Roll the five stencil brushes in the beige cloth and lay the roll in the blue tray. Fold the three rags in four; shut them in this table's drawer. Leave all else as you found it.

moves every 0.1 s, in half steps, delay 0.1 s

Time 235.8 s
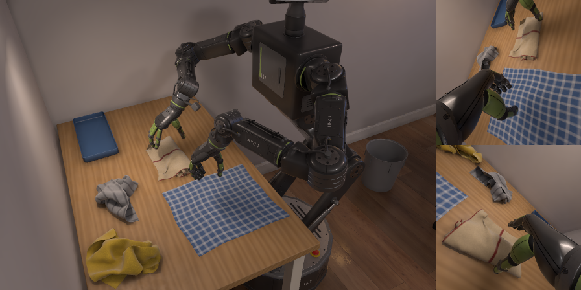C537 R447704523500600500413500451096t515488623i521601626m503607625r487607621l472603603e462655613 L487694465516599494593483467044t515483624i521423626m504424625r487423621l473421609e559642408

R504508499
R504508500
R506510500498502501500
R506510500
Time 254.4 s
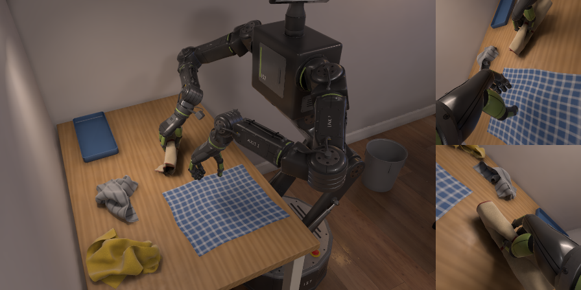C537 R449712522500600500412499452000t519545621i521570624m503547626r488553622l472560609e464660611 L487694465516599494593483467044t515483624i521423626m504424625r487423621l473421609e559642408

Rl500499500
hold
Rl500499500
hold
Rl500499500
Rl500499500
hold
Rl500499500
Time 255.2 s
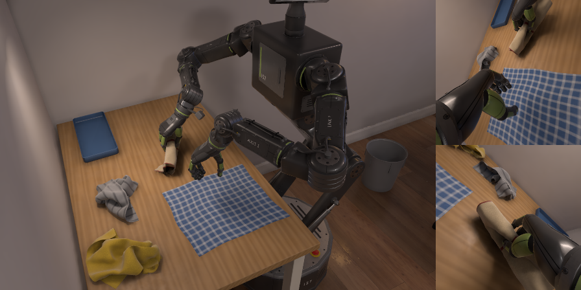C537 R449712522500600500412499452000t519545621i521570624m503547626r488553622l472558609e464660611 L487694465516599494593483467044t515483624i521423626m504424625r487423621l473421609e559642408

hold
Rl500499500
hold
Rl501499500
hold
Rl500499500
hold
R500496500
R501490502498496501500l500499500
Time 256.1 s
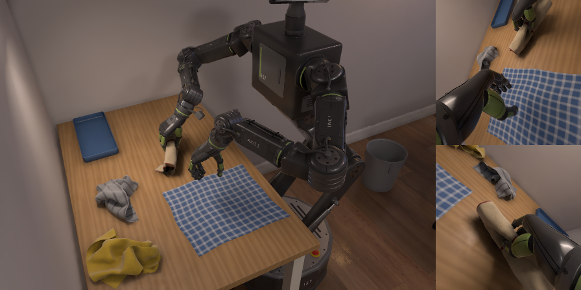C537 R449712522500600500412499452000t519545621i521570624m503547626r488553622l472556609e464660611 L487694465516599494593483467044t515483624i521423626m504424625r487423621l473421609e559642408

R500484504498492501500
R498480505498488501500
R496476506496484501500l500499500
R497476508496482500500
